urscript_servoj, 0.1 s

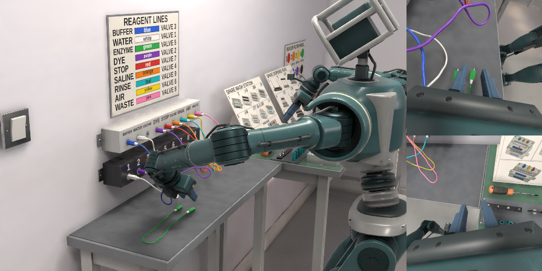R joints 85 108 -77 130 95 -60 3, 367 -396 1042, 53 19 -82, 34 -94 0, 31. L joints 91 58 -113 83 145 -62 -96, 473 233 911, -8 -72 -68, -99 12 -1, 30. Torso joints 399. Base. Camera -234 1564 1516, 43 -86 -26, -90 -45 1
servoj([1.4765, 1.8912, -1.3454, 2.2694, 1.6522, -1.0551, 0.0492]) # right
rq_move(184) # right
servoj([1.5800, 1.0114, -1.9782, 1.4559, 2.5307, -1.0751, -1.6750]) # left
rq_move(186) # left
set_torso([0.399])
set_base([0.000, 0.000, 0.0000])

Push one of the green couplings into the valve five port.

servoj([1.4765, 1.8902, -1.3450, 2.2695, 1.6513, -1.0559, 0.0507]) # right
servoj([1.5268, 0.9863, -1.9653, 1.4205, 2.5316, -1.0717, -1.7204]) # left
set_base([0.000, 0.000, 0.0001])
